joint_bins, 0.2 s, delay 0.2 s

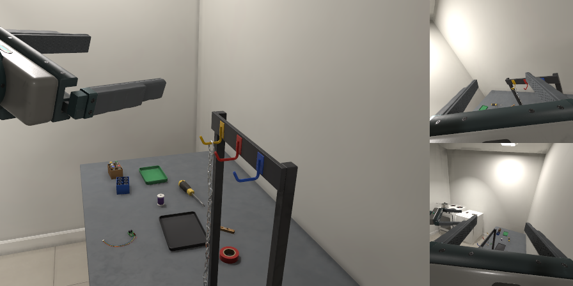R joints 72 -12 -22 136 -142 106 31, 474 123 1634, 57 82 -7, 82 -57 0, 128. L joints 4 44 70 123 -91 83 -31, 437 602 1466, 98 -20 -7, -21 -93 -31, 128. Torso joints 940. Camera 18 326 1551, 89 29 -36, 32 -95 4

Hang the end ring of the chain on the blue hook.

128 128 128 128 128 128 128 255 129 129 121 125 126 126 126 227 128
